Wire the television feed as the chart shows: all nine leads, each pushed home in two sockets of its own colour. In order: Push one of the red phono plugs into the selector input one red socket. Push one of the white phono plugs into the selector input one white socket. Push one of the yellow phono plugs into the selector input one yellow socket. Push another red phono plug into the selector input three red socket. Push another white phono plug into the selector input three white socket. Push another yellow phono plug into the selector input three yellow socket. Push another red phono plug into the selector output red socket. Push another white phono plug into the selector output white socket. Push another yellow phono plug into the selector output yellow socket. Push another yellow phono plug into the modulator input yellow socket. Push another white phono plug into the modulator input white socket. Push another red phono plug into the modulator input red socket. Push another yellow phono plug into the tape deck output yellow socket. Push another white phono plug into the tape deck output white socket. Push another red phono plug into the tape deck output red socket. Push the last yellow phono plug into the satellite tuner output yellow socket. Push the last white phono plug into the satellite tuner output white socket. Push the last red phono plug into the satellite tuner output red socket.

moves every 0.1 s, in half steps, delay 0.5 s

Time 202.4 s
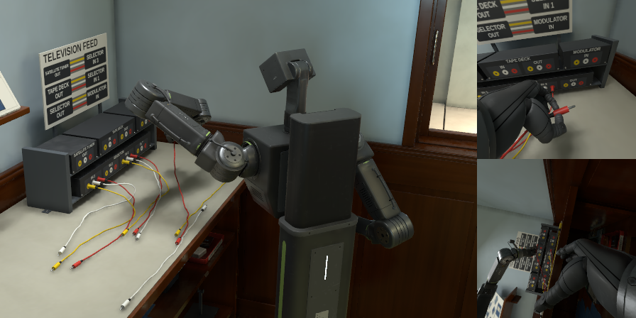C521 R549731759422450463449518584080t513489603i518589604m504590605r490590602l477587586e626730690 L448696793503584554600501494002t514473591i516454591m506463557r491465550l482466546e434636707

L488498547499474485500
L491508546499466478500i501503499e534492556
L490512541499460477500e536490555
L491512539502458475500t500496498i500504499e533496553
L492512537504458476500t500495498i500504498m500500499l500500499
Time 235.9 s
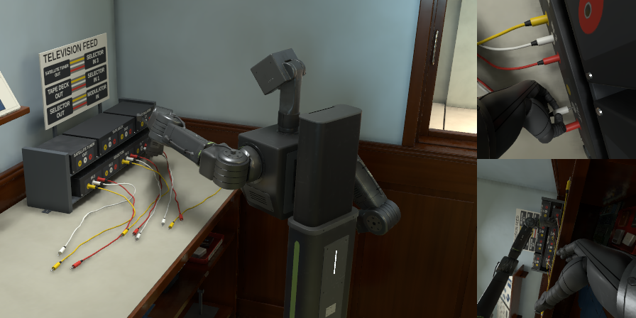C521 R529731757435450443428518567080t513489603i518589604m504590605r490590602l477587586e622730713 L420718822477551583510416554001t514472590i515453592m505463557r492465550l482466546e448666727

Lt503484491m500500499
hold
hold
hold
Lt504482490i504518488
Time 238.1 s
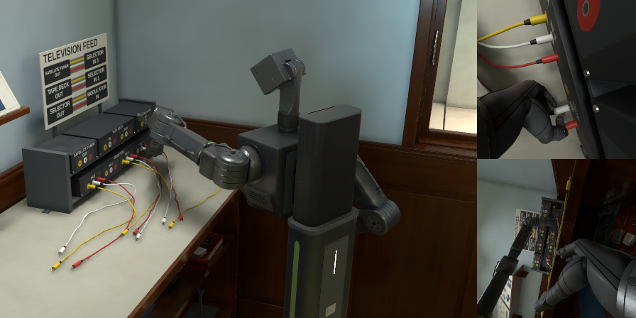C521 R529731757435450443428518567080t513489603i518589604m504590605r490590602l477587586e622730713 L420718823474549583512416553011t514477591i514444592m505464562r491466555l482467550e448666728

hold
Lt501495500i501505500
hold
Lt500496500i500505500
Lt500498500i500505500
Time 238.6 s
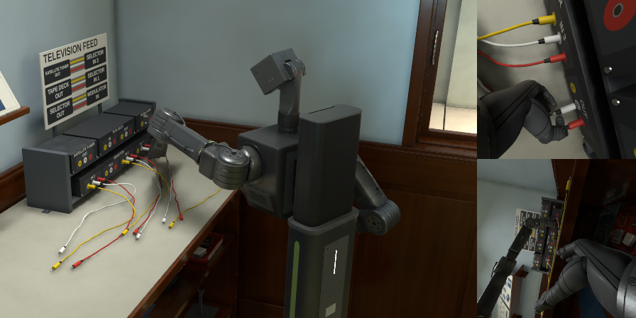C521 R529731757435450443428518567080t513489603i518589604m504590605r490590602l477587586e622730713 L422718821471545584517416551011t514477591i514444592m505464562r491466556l482467550e447662726

Li501505500
Lt500499500i501505500
Lt500498500i501505500
Lt500496500i500505500
Lt500496500i500503500
Lt500496498i500504498
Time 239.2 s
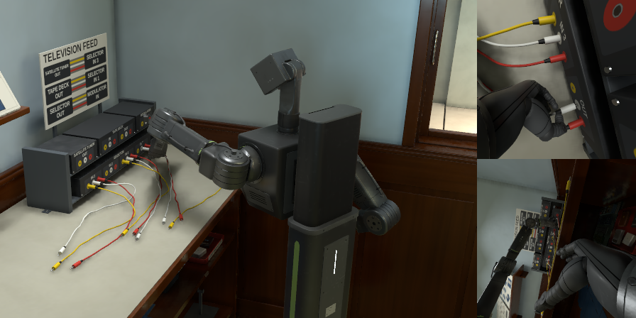C521 R529731757435450443428518567080t513489603i518589604m504590605r490590602l477587586e622730713 L422718821471545584517416551003t515472591i515450592m505464562r491466556l482467550e447662726

Lt502488493i503512492m500500498r500500498l500500499
Lt502487492i503513491m500500497l501500498
L498498499t501490494i502511493r500500497
L493498502m500500497l501499498
L489498502m500500497r500500498l501500498
L485498501t501487493i502513491r500500498
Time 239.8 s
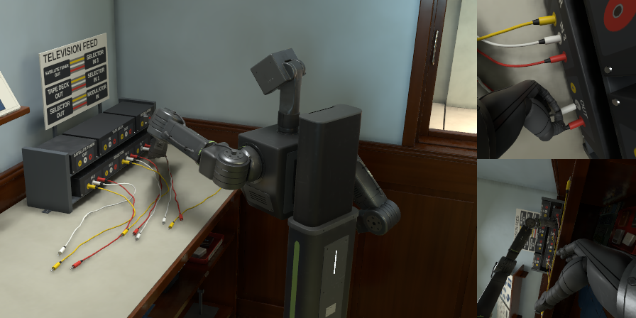C521 R529731757435450443428518567080t513489603i518589604m504590605r490590602l477587586e622730713 L422718821471545584517416551000t514470591i516455593m505463562r491466556l482467550e447662726

L481496500t502485491i503515489m500500497r500500498l500500498
L478498501t502483490i503517488r500500498l500500498
L477498501i504517487m500500498r500500498
L477498501t503483489m500500498r500500498l500500498
Lt503482488i504518486m500499498r500499498l500499499
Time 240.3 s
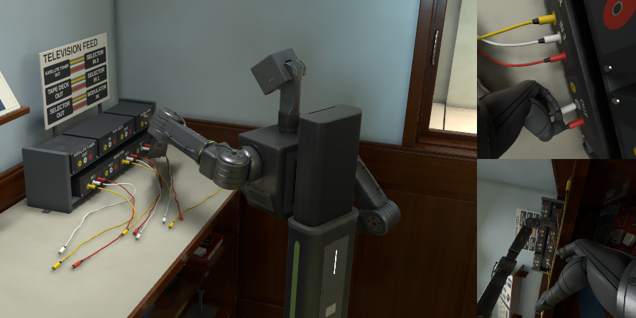C521 R529731757435450443428518567080t513489603i518589604m504590605r490590602l477587586e622730713 L422718822471545584517416551000t515470591i516455592m505463558r492466552l483466547e447663726

L483498501
L487498500t504481487i505519485
L494500498t504480487r500499499l500499499
L499500497t503482489i504517487m500500501r500499500l500499500
Lt502492494i502507493m500500502r500500502l500500501
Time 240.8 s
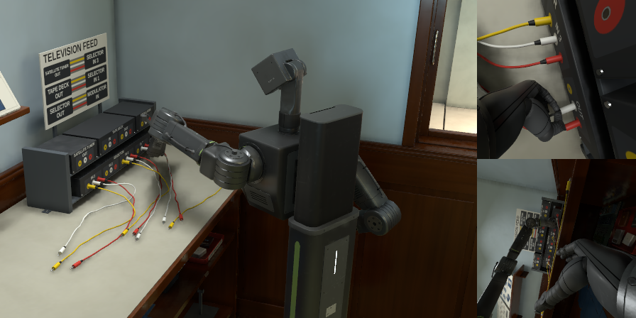C521 R530731757435449443428518567080t513489603i518589604m504590605r490590602l477587586e622730713 L420718822471545584517416551000t514469590i516455592m506463555r492466550l482467544e447663726

Lt501503499i500494498m500500505r500501506l501502505
Lt500508501i499489499m500501508r500501504l501502506
Lt500509502i498488500
Lt500508501i499492501r500500502
Lt500502500i499498501l500500501
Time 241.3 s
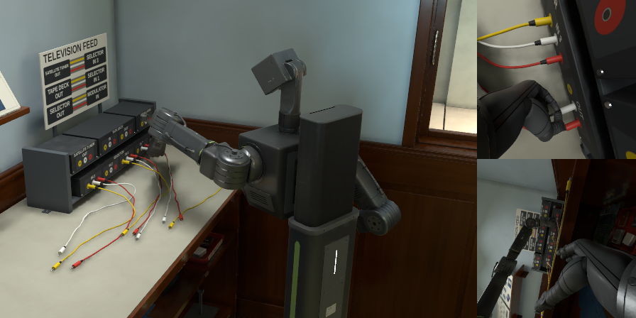C521 R529731757435450443428518567080t513489603i518589604m504590605r490590602l477587586e621730713 L421718822471545584517416551000t514469591i516455592m506462553r492465548l482465543e447663726

hold
Li500501500r500500501
hold
hold
L505488485r500500501
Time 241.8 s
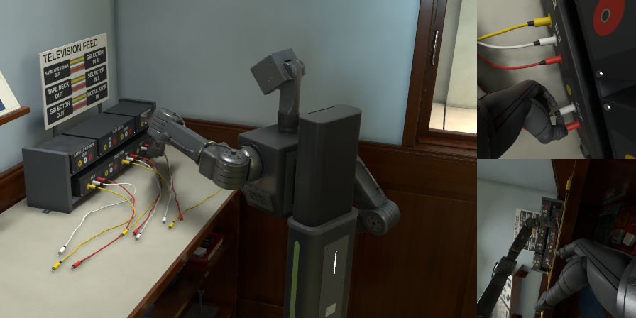C521 R529731757435450443428518567080t513489603i518589604m504590605r490590602l477587586e621730713 L420718822471545584517416551011t514477591i514444591m506464562r492466553l483467549e447663726

L510476470
L524456455e470458458
L538438450
L562420453
L580408464
L594404477
L597406488
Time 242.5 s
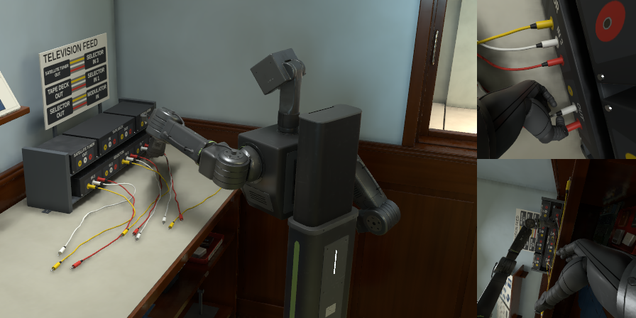C521 R529731757435450443428518567080t513489603i518589604m504590605r490590602l477587586e622730713 L421717820471545584517416551011t514477591i514444591m506463562r492466555l482467550e446661724

L590414497
L580424502e539448509
L566438503e539456511
L552452503
L534470501
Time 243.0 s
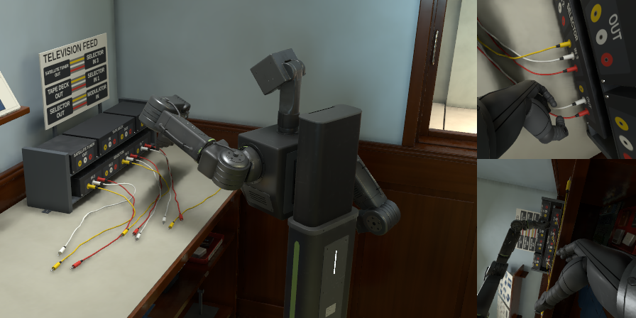C521 R529731757435450443428518567080t513489603i518589604m504590605r490590602l477587586e622730713 L433702812470545585518416551011t514477591i514444591m506464562r492466555l482467550e443648716

hold
L507494498
hold
hold
hold
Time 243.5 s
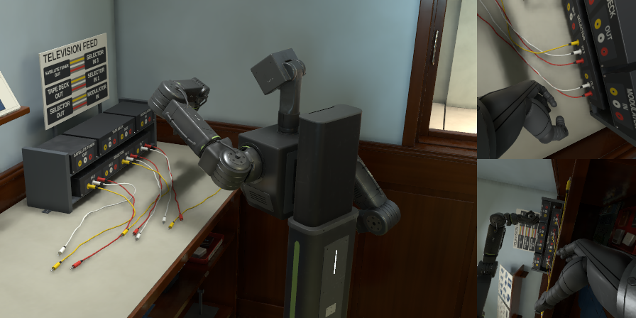C521 R529731757435450443428518567080t513489603i518589604m504590605r490590602l477587586e622730713 L448687812470545584517416551011t514477591i514444591m506464562r492466555l482467550e450638717

B500500499
B496498490
B490494473
B483490456
B478487444
B476486439
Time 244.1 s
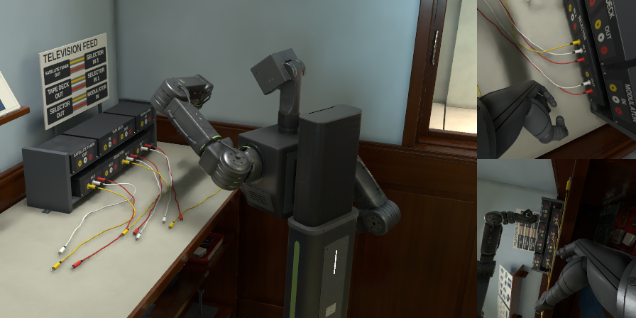C521 R529731757435450443428518567080t513489603i518589604m504590605r490590602l477587586e622730713 L451685812471545584517416551011t514477591i514444591m506464562r492466555l482467550e451637717

B478487441
B482489451
B487492466
hold
hold
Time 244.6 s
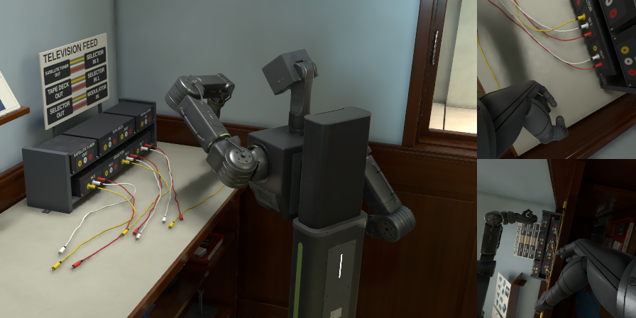C521 R547731756428450453438518576080t513489603i518589604m504590605r490590602l477587586e631730701 L477685821483545588524416548011t514477591i514444591m506464562r492466555l482467550e462637726

hold
hold
hold
hold
hold
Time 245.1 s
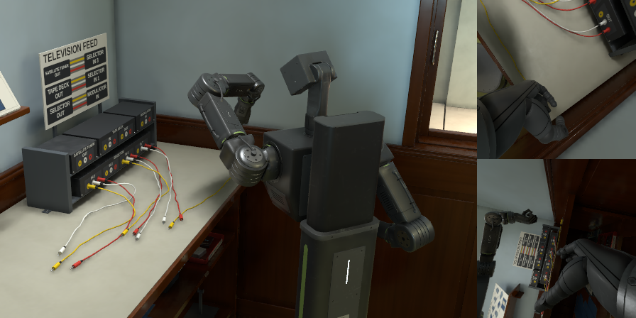C521 R563731754422449462448518583080t513489603i518589604m504590605r490590602l477587586e640730686 L502685827494545589531416545011t514477591i514444591m506464562r492466555l482467550e477637736

hold
L501508490492512506500
L503516480485524512500
L505524474479534518500
L503526473477538520500
